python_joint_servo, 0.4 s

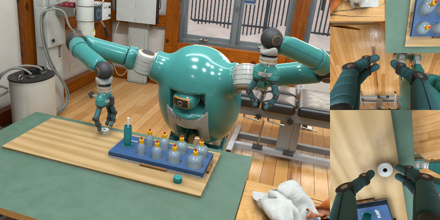R joints 119 97 -87 134 98 -78 -110, 391 -274 46, 1 1 -100, -99 13 0, 46, tips 0 -32 145, 12 31 147, -12 30 147. L joints 146 111 -77 126 -55 110 -38, 331 338 243, 0 0 -100, 0 -100 0, 24, tips 0 21 145, 12 -20 146, -12 -20 146. Torso joints 337. Base. Camera 1638 483 690, -87 -34 -36, -39 92 6
right.servo_j([2.078, 1.698, -1.524, 2.344, 1.719, -1.364, -1.926])
right.gripper.move(0.046)
right.move_thumb(0.000, -0.032, 0.145)
right.move_index(0.012, 0.031, 0.147)
right.move_middle(-0.012, 0.030, 0.147)
left.servo_j([2.544, 1.945, -1.346, 2.208, -0.963, 1.928, -0.660])
left.gripper.move(0.024)
left.move_thumb(0.000, 0.021, 0.145)
left.move_index(0.012, -0.020, 0.146)
left.move_middle(-0.012, -0.020, 0.146)
torso.move(0.337)
base.move(0.000, 0.000, 0.000)

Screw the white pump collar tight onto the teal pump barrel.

right.servo_j([2.044, 1.673, -1.538, 2.339, 1.677, -1.344, -1.910])
left.move_thumb(0.000, 0.021, 0.146)
left.move_middle(-0.012, -0.021, 0.146)
